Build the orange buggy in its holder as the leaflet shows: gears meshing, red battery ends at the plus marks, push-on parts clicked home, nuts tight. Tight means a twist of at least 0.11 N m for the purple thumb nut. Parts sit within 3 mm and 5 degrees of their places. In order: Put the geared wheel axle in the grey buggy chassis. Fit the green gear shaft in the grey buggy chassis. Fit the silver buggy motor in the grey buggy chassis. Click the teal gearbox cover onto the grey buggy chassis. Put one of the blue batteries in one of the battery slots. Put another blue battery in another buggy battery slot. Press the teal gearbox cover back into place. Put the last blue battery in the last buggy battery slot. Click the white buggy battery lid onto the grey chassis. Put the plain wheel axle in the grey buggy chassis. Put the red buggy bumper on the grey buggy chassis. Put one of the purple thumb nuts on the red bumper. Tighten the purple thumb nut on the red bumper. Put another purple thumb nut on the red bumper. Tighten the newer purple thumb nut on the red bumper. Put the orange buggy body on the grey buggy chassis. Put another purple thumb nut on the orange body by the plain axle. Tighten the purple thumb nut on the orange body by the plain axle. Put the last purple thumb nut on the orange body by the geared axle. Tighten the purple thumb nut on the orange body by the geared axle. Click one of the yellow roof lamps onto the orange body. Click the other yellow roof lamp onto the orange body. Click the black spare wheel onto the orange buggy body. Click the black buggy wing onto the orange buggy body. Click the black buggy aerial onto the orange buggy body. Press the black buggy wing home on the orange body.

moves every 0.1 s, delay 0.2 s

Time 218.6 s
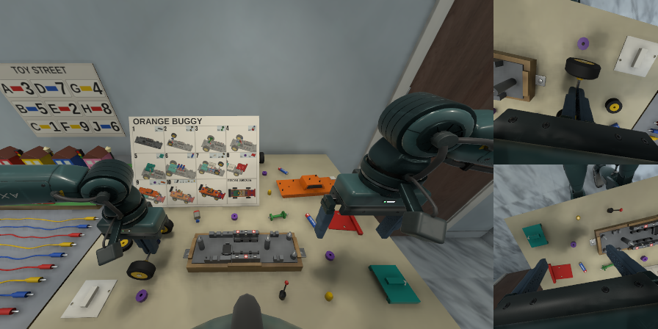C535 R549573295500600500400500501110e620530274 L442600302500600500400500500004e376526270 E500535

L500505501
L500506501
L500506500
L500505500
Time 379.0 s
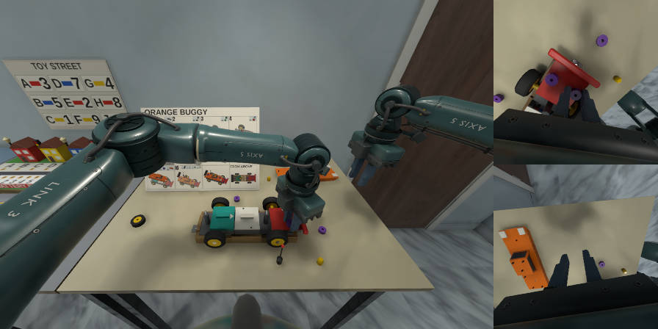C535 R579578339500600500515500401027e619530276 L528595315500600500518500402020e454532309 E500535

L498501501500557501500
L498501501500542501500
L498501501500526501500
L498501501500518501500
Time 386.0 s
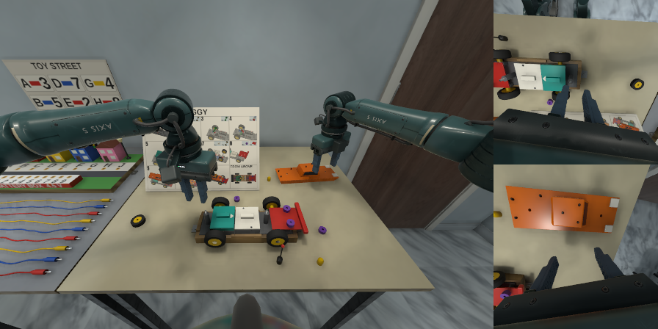C535 R567588369510599500579492560068e594533300 L458575321500600500400500505027e393529292 E500535

R490507523496453497500 L437494505500476500500
R490507523495453497500 L438493505500477501500
R490507522495455496500 L440493505500478501500
R492506517496465497500 L451495504500482500500
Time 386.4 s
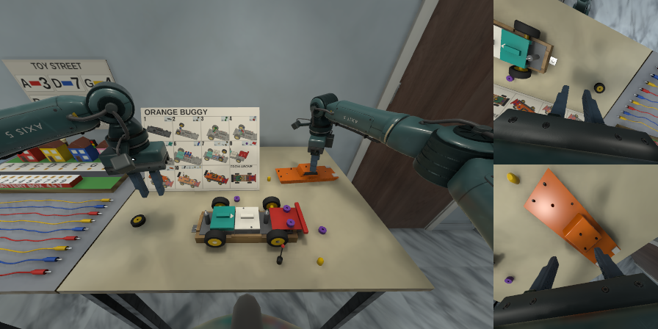C535 R563590377513599501531495595068e579535306 L435573323500600500403500475027e378532276 E500535

R495504512497476498500 L466497503500488500500
R498502506498487499500 L483498502500494501500
R500501502
hold
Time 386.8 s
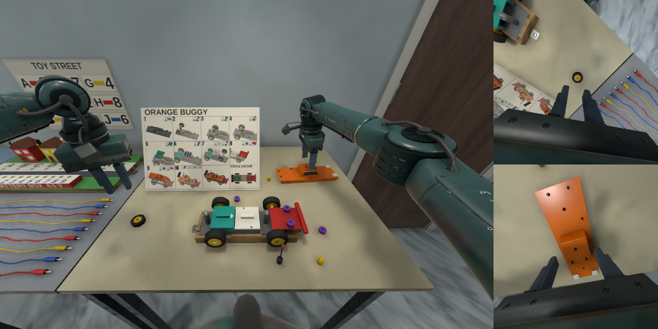C535 R561592383515599501492500600068e567538309 L419571324500600500410500456027e373534268 E500535

hold
R501506500501500500500
R503512500
R504518500
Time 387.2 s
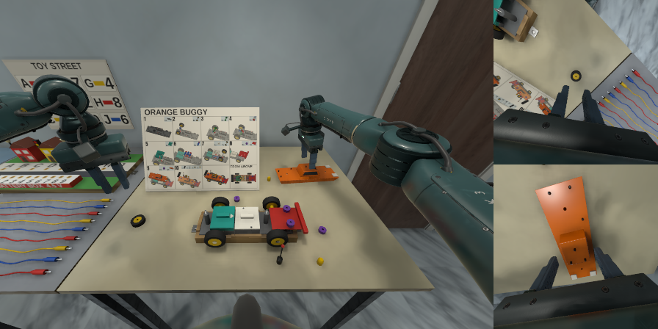C535 R561594383516599502492500600068e568538309 L419571324500600500410500456027e373534268 E500535

R503518501500499500500
R503516500
R502511500
R501506500
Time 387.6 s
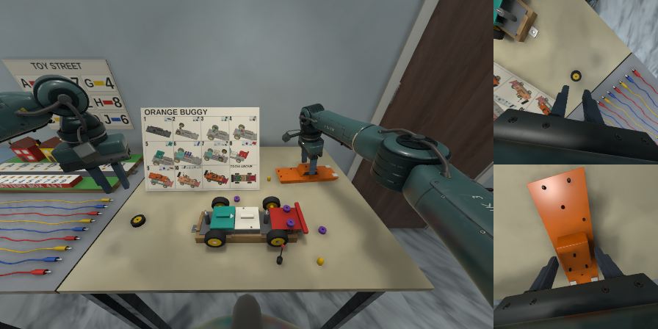C535 R562600383516599502491500600068e569541309 L419571324500600500410500456027e373534268 E500535

hold
hold
R500500500500500500475
hold
hold
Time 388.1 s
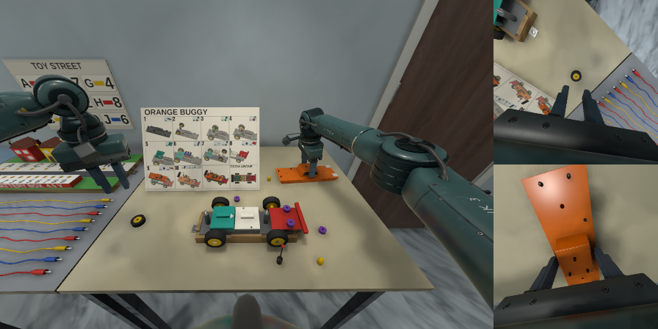C535 R563602383516599502491500600068e569542309 L419571324500600500410500456027e373534268 E500535

hold
hold
hold
hold
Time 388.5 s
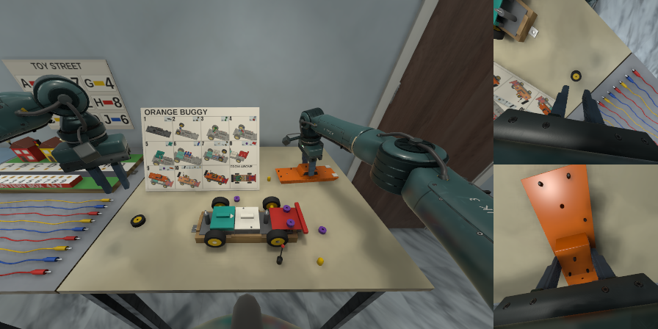C535 R563602383516599502491500600053e569542309 L419571324500600500410500456027e373534268 E500535

hold
R500491500
R499480499
R495468493
R491461486500501500500
R483462474
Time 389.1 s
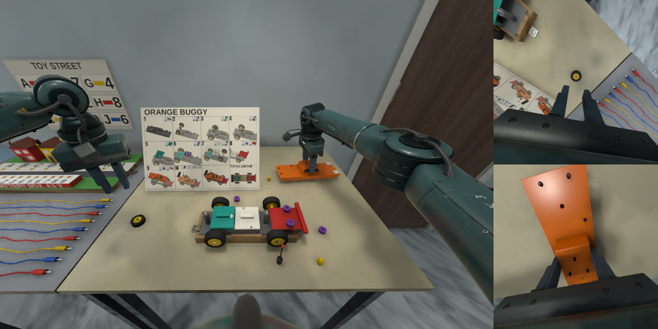C535 R562594382516599502491500600053e572538308 L419571324500600500410500456027e373534268 E500535

R476469462
R470480453499501500500
R467488450499502500500e522488489
R464494450499502500500e513491493
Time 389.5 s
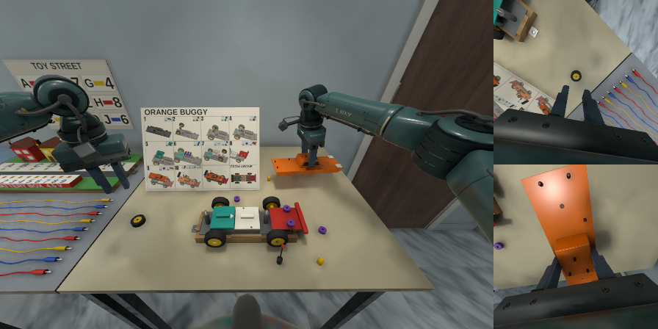C535 R552581367516599502492499600053e584530304 L419571325500600500410500456027e373534268 E500535

R461496451498502501500e504493497
R457495455498502501500
R454495458499502500500
R450496461499502500500
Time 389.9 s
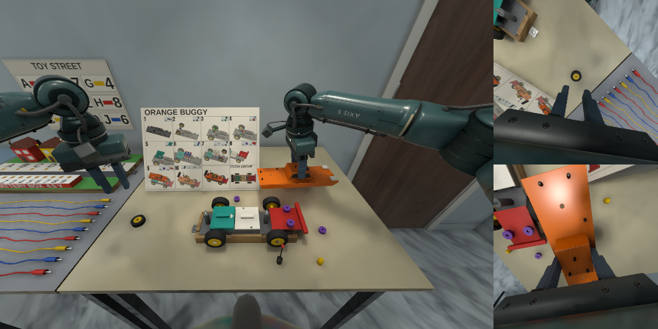C535 R536578347516599501495500600053e587526302 L419571325500600500410500456027e373534268 E500535

R448496465499502500500
R447496469
R446497471499501500500
R448500474500502501500
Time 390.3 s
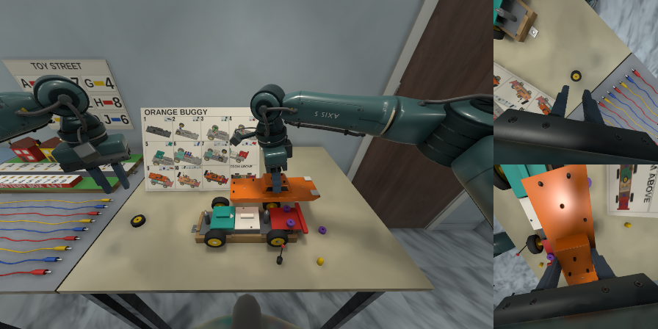C535 R511576330516599500498500600053e575524305 L419571324500600500410500456027e373534268 E500535

R453505476
R468511484
R483513492499500500500
R494509498
